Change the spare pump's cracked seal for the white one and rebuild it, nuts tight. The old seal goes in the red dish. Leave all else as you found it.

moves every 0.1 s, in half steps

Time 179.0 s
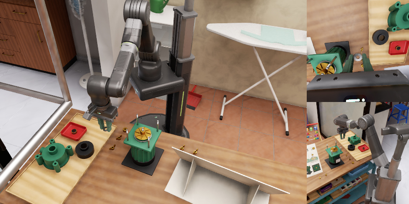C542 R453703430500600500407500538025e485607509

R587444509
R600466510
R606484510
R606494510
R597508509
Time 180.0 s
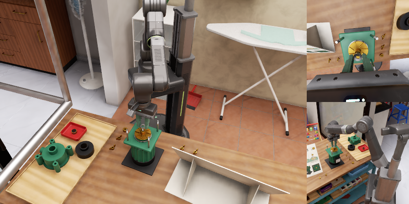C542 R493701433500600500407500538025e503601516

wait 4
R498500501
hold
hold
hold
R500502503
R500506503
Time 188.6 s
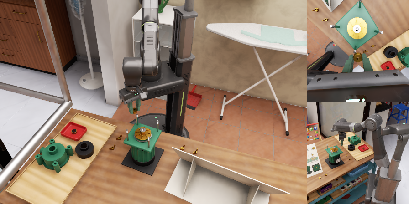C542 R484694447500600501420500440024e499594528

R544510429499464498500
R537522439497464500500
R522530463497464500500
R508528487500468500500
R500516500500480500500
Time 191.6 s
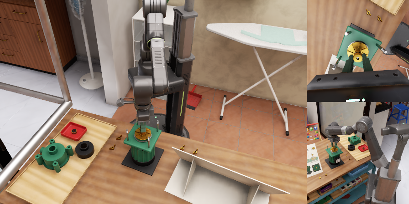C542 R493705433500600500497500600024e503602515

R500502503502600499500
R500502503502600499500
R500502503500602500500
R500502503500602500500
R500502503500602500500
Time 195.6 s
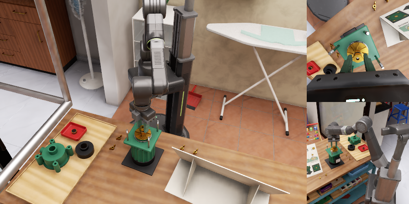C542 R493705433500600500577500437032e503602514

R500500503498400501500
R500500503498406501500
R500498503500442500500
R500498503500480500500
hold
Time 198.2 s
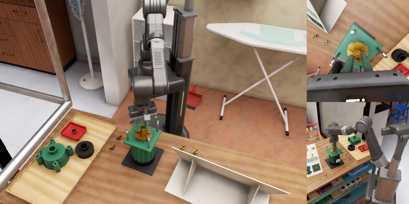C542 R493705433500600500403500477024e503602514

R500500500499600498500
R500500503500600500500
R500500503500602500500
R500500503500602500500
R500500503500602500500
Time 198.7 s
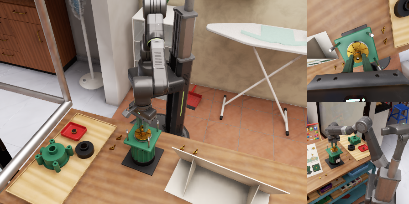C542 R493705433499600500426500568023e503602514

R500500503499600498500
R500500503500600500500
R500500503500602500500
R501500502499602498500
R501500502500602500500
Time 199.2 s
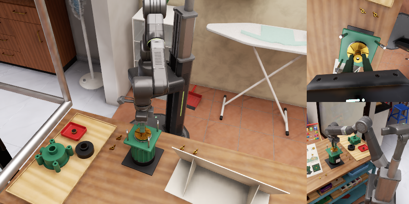C542 R493705433499600500515500599023e503602514

R500500503500602500500
R500500503499600498500
R500500503499600498500
R500500503500602500500
R501500502500594500510
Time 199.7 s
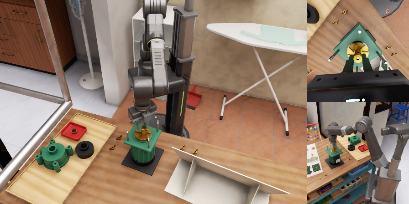C542 R493705433500600500590500543023e503602514

R501500502500558500509
hold
hold
hold
R498498501
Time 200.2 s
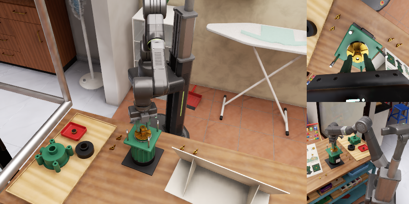C542 R493706433500600501596500528032e503603514

R498496501499494498500
R498498501499458498500
R500498503500418500500
R500498503500402500500
R500498503498398501500
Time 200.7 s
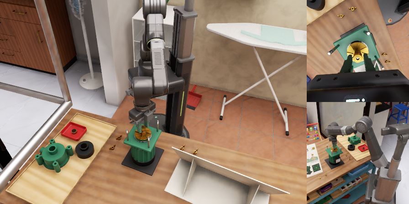C542 R493705433500600500562500578032e503603514

R498500501498398501500
R500500503500400500500
R500500503500400500500
R500498503500398500500
R500498503500398500500
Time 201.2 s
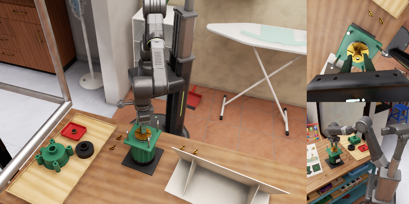C542 R493705433500600500469500595032e503602514

R498498501500400500500
R498498501500400500500
R501500502500398500500
R501500502500398500500
R500498503500398500500
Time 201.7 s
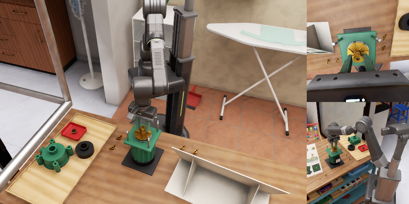C542 R493706433500600500404500528032e503602514

R500498503500400500500
R500498503500400500500
R498498501498398501500
R498498501498398501500
R500498503500400500500
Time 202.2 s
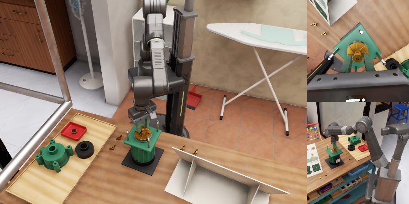C542 R493705433500600500423500436032e503602514

R501500502500400500500
R501500502500398500500
R500498503500398500500
R498498501500400500500
R498498501500400500500
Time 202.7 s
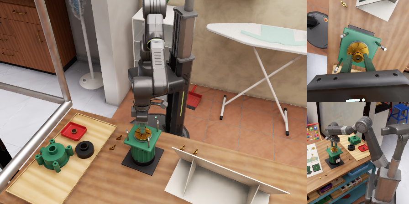C542 R493706433500600501510501400032e503603514

R500500503500398500500
R500498503497398500500
R500498503499400498500
R500498503500400500500
R500500500498398501500
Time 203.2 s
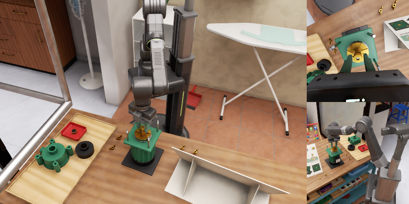C542 R493706433500600500588500453032e503603514

R500498500500406500500
R500498503500442500500
hold
hold
R500498503500500500468
hold
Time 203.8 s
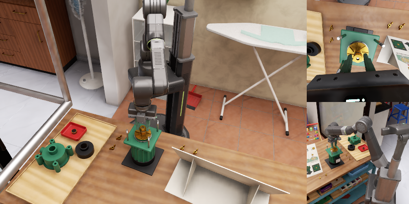C542 R493705433500600500599500487032e503602514

hold
hold
hold
hold
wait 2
R498500501500544500500
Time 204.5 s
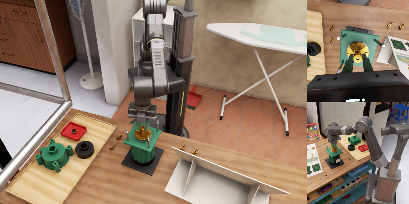C542 R493705433500600500598500482024e503602514

R498500501500588500500
R498500501500600500500
R498500501500600500500
R498500501500602500500
R498500501500602500500
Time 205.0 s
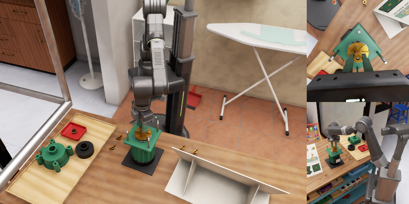C542 R493705433500600500541500409024e503603514

R498500501500600500500
R498500501500600500500
R500500503500602500500
R500500503500602500500
R500500503500602500500
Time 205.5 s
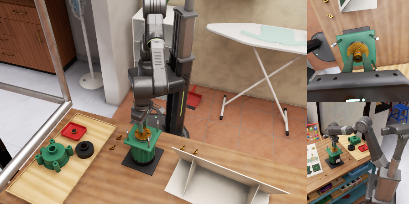C542 R493706433500600500447500415024e503602514

R500500503500602500500
R500500503500600500500
R500500503500600500500
R500500503500602500500
R500500503500602500500
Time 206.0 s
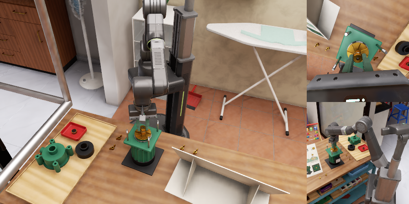C542 R493706433500600500400500496024e503602514

R500500503500600500500
R500500503500600500500
R500500503500602500500
R500500503500602500500
R500500503500602500500
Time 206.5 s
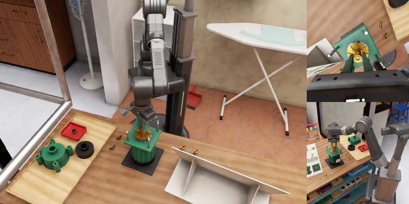C542 R493706433500600500441500581024e503602514

R500500503500600500500
R500500503500600500500
R500500503500602500500
R501500502500602500500
R501500502500602500500
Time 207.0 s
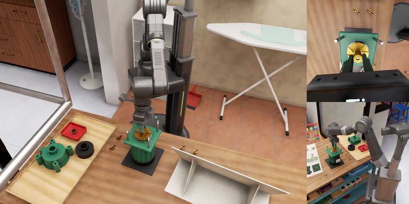C542 R493706433500600500534500594024e503603514

R501500502500602500500
R501500502500600500500
R501500502500600500500
R501500502500594500510
R500500503500558500508
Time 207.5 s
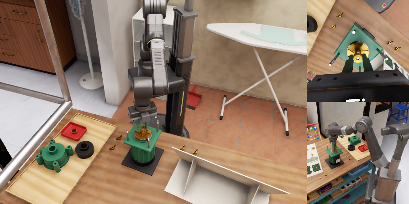C542 R493706433500600500595500531024e503603514

R498500501500520500500
hold
R500498503499492498500
R500498503499456498500
R500498503500418500500
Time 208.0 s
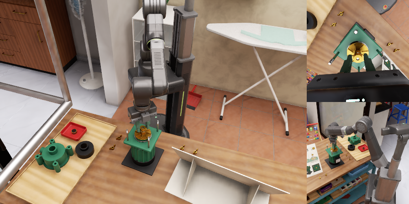C542 R493706433500600500587500549032e503603514

R500498500498402501500
R500498500498398501500
R500498503500398500500
R500498503500400500500
R500498503500400500500
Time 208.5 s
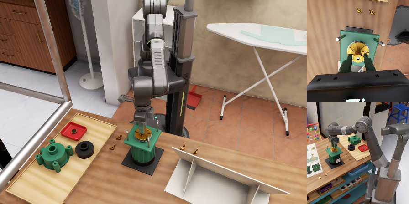C542 R493706433500600500508500600032e503602514

R500500503500398500500
R500500503500398500500
R500498503500400500500
R500498503500400500500
R498498501500398500500
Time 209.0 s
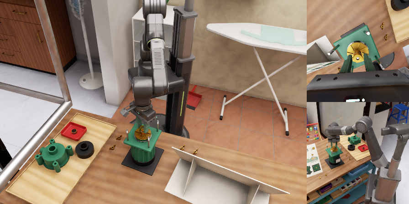C542 R493706433500600500422500563032e503602514

R498500501500398500500
R501500502500400500500
R501498502500400500500
R500498503498398501500
R498498501498398501500
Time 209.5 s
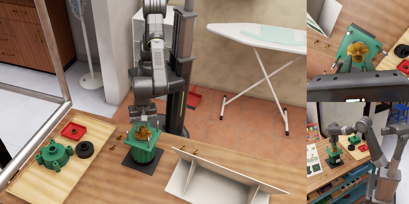C542 R493706433500600500405500470032e503602514

R500498503500398500500
R500500503500400500500
R498500501500400500500
R500498503500398500500
R500498503500398500500
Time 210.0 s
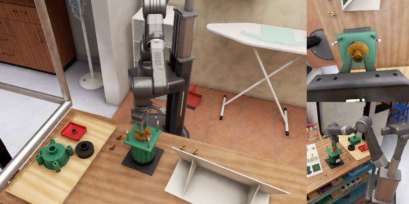C542 R493706433500600500472500404032e503603514

R500498503500400500500
R500498500500400500500
R500498500500398500500
R500500503497398500500
R500500503497400500500
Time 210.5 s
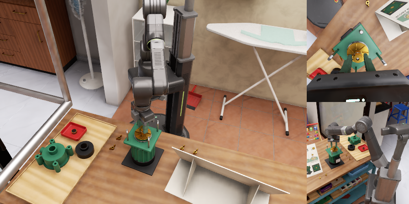C542 R493706433500600500563500423032e503603514

R500498503500400500500
R500498503500398500500
R498498501500406500500
R498498501500442500500
hold
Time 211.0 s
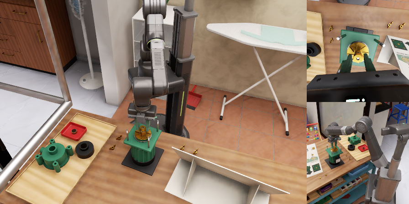C542 R493706433500600501599500486032e503603514

hold
R500498503500500500468
hold
hold
hold
hold
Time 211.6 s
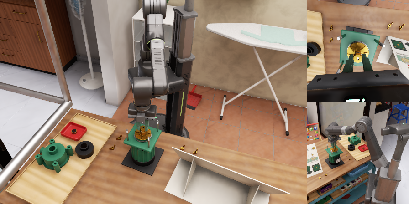C542 R493706433500600501599500487023e503603514

hold
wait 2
R500500503500544500500
R500500503500588500500
R500500503500600500500
R500500503500600500500
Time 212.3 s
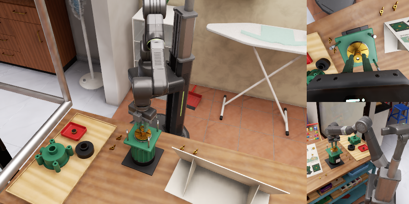C542 R493706433500600500579500439023e503603514

R500500503500602500500
R500500503500602500500
R500500503500600500500
R500500503500600500500
R500500503500602500500
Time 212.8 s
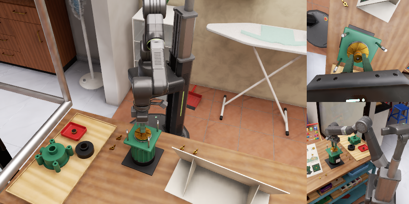C542 R493706433500600500494500400023e503602514

R500500503500602500500
R500500503500602500500
R500500503500602500500
R500500503500600500500
R500500503502600499500
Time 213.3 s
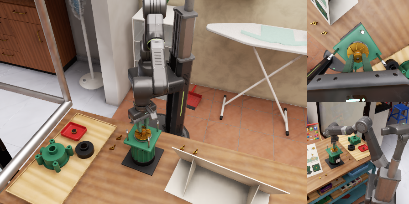C542 R493706433500600500414500450023e503602514

R500500503502602499500
R500500503500602500500
R500500503500600500500
R500500503502600499500
R500500503502602499500
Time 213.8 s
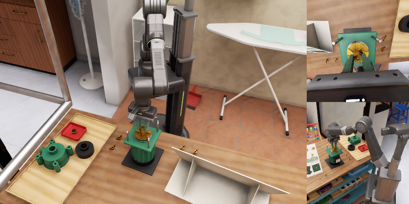C542 R493706433500600500410500543023e503603514

R500500503500602500500
R500500503500602500500
R500500503500602500500
R500500503500600500500
R500500503500600500500
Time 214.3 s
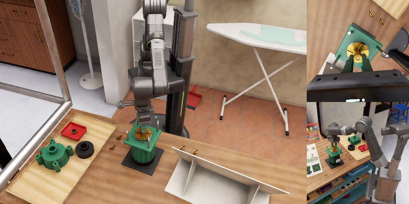C542 R493706433500600500486500599023e503603514

R500500503500602500500
R500500503500602500500
R500500503500602500500
R500500503500600500500
R500500503500600500500
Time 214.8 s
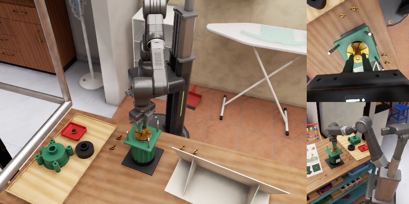C542 R493706433500600500574500567023e503603514

R500500503500594500510
R500500503500558500509
R500500503500520500500
hold
R500498500500492500500
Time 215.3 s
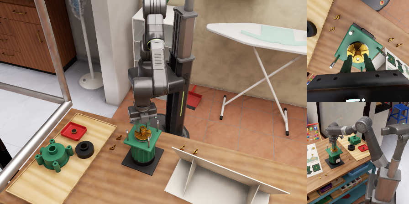C542 R493706433500600500596500528032e503603514

R500498500500456500500
R498498501499418498500
R500498503499402498500
R500498503498400501500
R501498502498398501500
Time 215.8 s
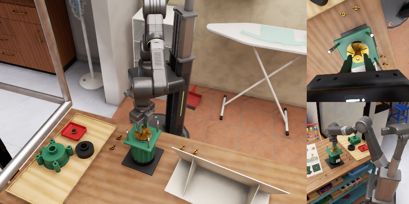C542 R493706433500600500554500584032e503603514

R501498502500398500500
R498498501500398500500
R498500501500400500500
R500500503500400500500
R500498503500398500500
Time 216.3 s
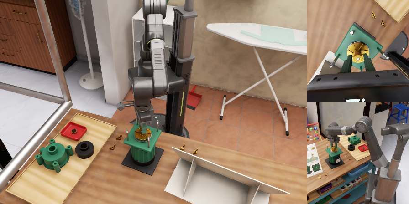C542 R493706433500600500461500592032e503603514

R500498503500398500500
R500498503500400500500
R500498503500400500500
R498498501500398500500
R498500501500398500500
